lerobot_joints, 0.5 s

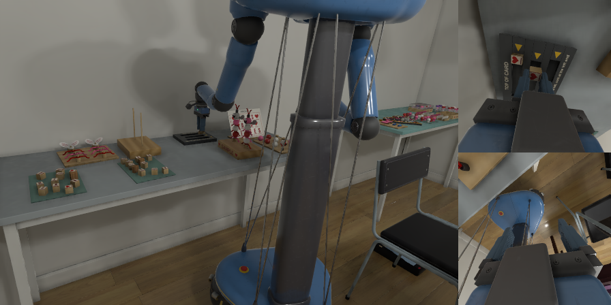R joints 0 -35 142 0 -107 0, 220 -216 93, 0 0 -100, 0 -100 0, 94. L joints 10 28 70 0 -99 -80, 596 306 62, -1 0 -100, -94 -34 1, 23. Torso joints 692. Base. Camera -1032 519 512, 92 -22 -34, -21 -98 6
{"right_j1.pos": 0.1, "right_j2.pos": -34.5, "right_j3.pos": 141.9, "right_j4.pos": 0.1, "right_j5.pos": -107.3, "right_j6.pos": -0.1, "right_grip.pos": 100, "left_j1.pos": 9.9, "left_j2.pos": 28.5, "left_j3.pos": 70.1, "left_j4.pos": -0.2, "left_j5.pos": -99.0, "left_j6.pos": -80.2, "left_grip.pos": 25, "t1.pos": 692.3, "forward.pos": 0.0, "left.pos": 0.0, "turn_left.pos": 0.0}

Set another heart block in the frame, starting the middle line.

{"right_j1.pos": 0.1, "right_j2.pos": -34.5, "right_j3.pos": 141.9, "right_j4.pos": 0.1, "right_j5.pos": -107.3, "right_j6.pos": -0.1, "right_grip.pos": 100, "left_j1.pos": 10.1, "left_j2.pos": 28.3, "left_j3.pos": 69.1, "left_j4.pos": -0.2, "left_j5.pos": -97.9, "left_j6.pos": -80.3, "left_grip.pos": 18, "t1.pos": 692.3, "forward.pos": 0.1, "left.pos": -0.1, "turn_left.pos": 0.0}
